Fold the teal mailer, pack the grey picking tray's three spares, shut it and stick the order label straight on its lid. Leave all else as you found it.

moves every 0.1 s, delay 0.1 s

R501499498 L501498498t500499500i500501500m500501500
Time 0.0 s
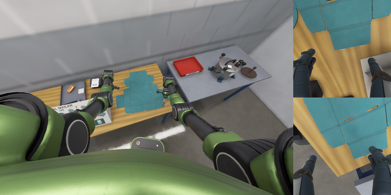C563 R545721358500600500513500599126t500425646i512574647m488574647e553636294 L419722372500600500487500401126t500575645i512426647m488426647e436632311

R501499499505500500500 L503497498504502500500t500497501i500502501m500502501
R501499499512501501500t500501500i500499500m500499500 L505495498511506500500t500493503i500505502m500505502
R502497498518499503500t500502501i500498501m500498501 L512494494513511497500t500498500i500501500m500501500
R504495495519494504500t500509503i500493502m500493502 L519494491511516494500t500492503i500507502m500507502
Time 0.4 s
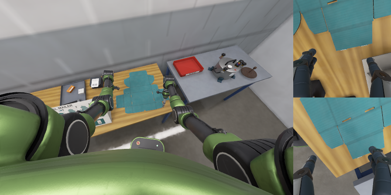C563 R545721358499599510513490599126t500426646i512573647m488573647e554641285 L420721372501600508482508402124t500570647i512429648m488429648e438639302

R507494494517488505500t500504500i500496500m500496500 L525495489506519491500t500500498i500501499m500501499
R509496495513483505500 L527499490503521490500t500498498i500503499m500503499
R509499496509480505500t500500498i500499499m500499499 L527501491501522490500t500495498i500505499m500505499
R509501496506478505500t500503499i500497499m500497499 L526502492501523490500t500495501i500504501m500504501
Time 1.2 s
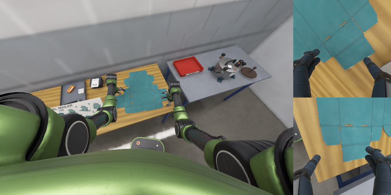C563 R549720356478594527474468591109t500437647i512564648m488564648e557649271 L437720368528596508441524423104t500560645i512440647m488440647e443646292

R507496497504477504500t500508499i500491499m500491499 L517498499506523493500t500490500i500511500m500511500
R506495498504477504500i500495500m500495500 L515498502508522494500i500504500m500504500
R506494499505477504500t500508501i500496501m500496501 L514498502508522495500t500487500i500509500m500509500
R506493500505477504500t500502500i500496500m500496500 L515497502509522495500t500494500i500505500m500505500
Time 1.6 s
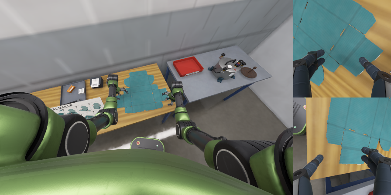C563 R551719356467591524453462579093t500445646i512556647m488556647e559649270 L442720368537593507425534443083t500549646i512449647m488449647e444647289

R507493499506477504500t500509499i500490499m500490499 L518497500508523495500t500495500i500510500m500510500
R508493499506477503500t500509499i500490499m500490499 L522498498508523495500t500496500i500505500m500505500
R510495497506478503500t500510500i500489500m500489500 L526498495507523495500t500495500i500510500m500510500
R511497495506478503500t500505500i500496500m500496500 L530498493507523494500t500494500i500506500m500506500
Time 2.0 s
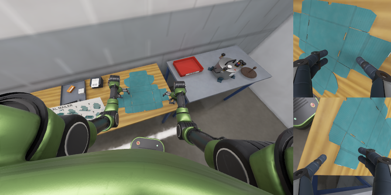C563 R553717356457588520436455562073t500455645i512545646m488545646e560650269 L449719368544590504416543468067t500542646i512458647m488458647e445649286

R513500493506478503500t500511499i500491500m500491500 L533499490507523494500t500495500i500510500m500510500
R515501492507477503500t500505500i500494500m500494500 L536499488507523493500t500494500i500506500m500506500
R517503490507477502500i500497500m500497500 L537499485506523493500t500492500i500507500m500507500
R519504488508477502500t500508499i500493499m500493499 L538499483506523493500t500492499i500505499m500505499
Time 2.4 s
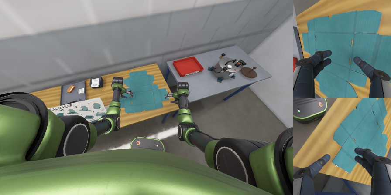C563 R558717353450585514424449539059t500462645i512538647m488538647e561651267 L461719364551586498414551495051t500535646i512467647m488467647e448651281

R520505487508478501500t500504500i500496500m500496500 L530499486505518495500t500497500i500504500m500504500
R521506486508478500500t500505500i500490500m500490500 L518499491503511497500t500497500i500502500m500502500
R517505489506482500500t500504501i500496501m500496501 L507499496t500489497i500509498m500509498
R511503493t500505500i500495500m500495500 Lt500497500i500503500m500503500
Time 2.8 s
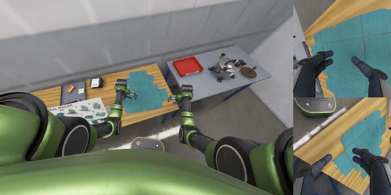C563 R564719349446584508418445515046t500468645i512531647m488531647e563652263 L468719361554584493417554511040t500528645i512472646m488472646e449652277

Rt500502500i500498500m500498500 L500500499t500493499i500506499m500506499
Rt500510497i500491498m500491498 Lt500503502i500498501m500498501
Rt500501500i500499500m500499500
Rt500507499i500495499m500495499 Lt500504501
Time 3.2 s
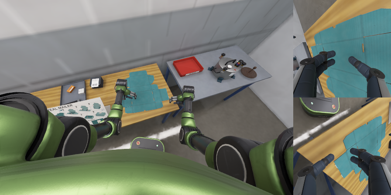C563 R565719348446584507417445511034t500474644i512526646m488526646e563652263 L468719361554584493417555511036t500527646i512474646m488474646e449652277

Rt500497501i500502501m500502501
hold
R499499499 L500499498
R499498499
hold
R500499498
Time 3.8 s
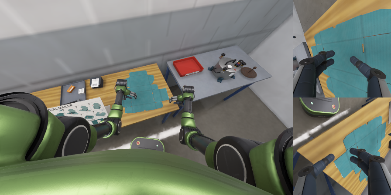C563 R565719348446584507417445511037t500472645i512527647m488527647e563652263 L468719361554584493417555511038t500528646i512473647m488473647e449652277

hold
hold
R500499499
B501500501
B506499506
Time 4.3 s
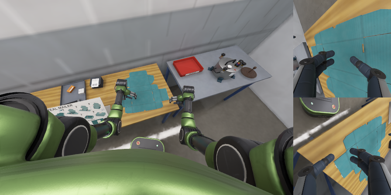C563 R565719348446584507417445511037t500472645i512527647m488527647e563652263 L468719361554584493417555511038t500528646i512473647m488473647e449652277

B516497514
B527496523
B537495531
B544494538
